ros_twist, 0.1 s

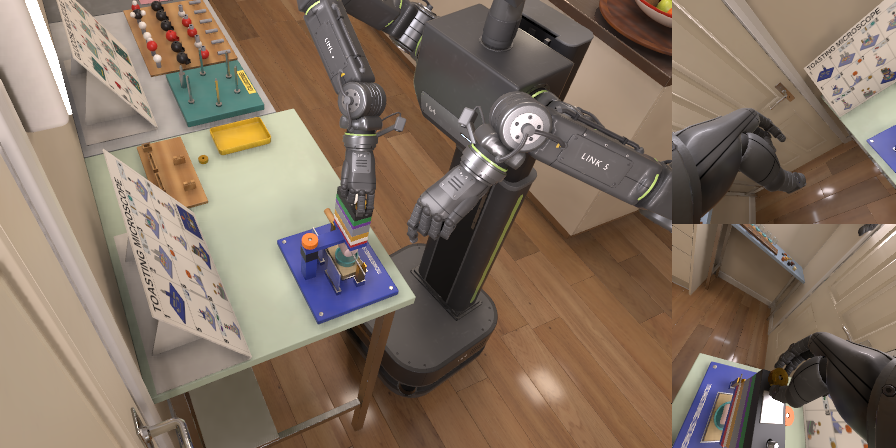R 419 71 247, -1 -2 -100, 56 83 -2, 19, tips 12 24 104, 20 56 105, 5 55 105, -8 34 50, -17 33 46. L 471 281 419, 0 0 -100, -100 4 0, 33, tips 13 -8 105, 12 -70 105, 5 -37 62, -9 -34 56, -18 -32 50. Base. Camera 926 605 1046, -41 -50 -76, -81 58 6

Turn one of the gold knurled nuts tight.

right_twist: {linear: {x: 0.003, y: -0.002, z: 0.000}, angular: {x: 0.04, y: 0.05, z: -1.91}}
right_gripper: {position: 0.004}
right_thumb: {thumb_x: 0.000, thumb_y: 0.000, thumb_z: 0.000}
right_index: {index_x: 0.000, index_y: 0.000, index_z: 0.000}
right_middle: {middle_x: 0.000, middle_y: 0.000, middle_z: 0.000}
right_ring: {ring_x: 0.000, ring_y: 0.000, ring_z: 0.000}
right_little: {little_x: 0.000, little_y: 0.000, little_z: 0.000}
left_twist: {linear: {x: 0.000, y: 0.000, z: 0.000}, angular: {x: 0.00, y: 0.00, z: 0.00}}
left_gripper: {position: 0.033}
left_thumb: {thumb_x: 0.000, thumb_y: 0.000, thumb_z: 0.000}
left_index: {index_x: 0.000, index_y: 0.000, index_z: 0.000}
left_middle: {middle_x: 0.000, middle_y: 0.000, middle_z: 0.000}
left_ring: {ring_x: 0.000, ring_y: 0.000, ring_z: 0.000}
left_little: {little_x: 0.000, little_y: 0.000, little_z: 0.000}
cmd_vel: {linear: {x: 0.000, y: 0.000}, angular: {z: 0.00}}
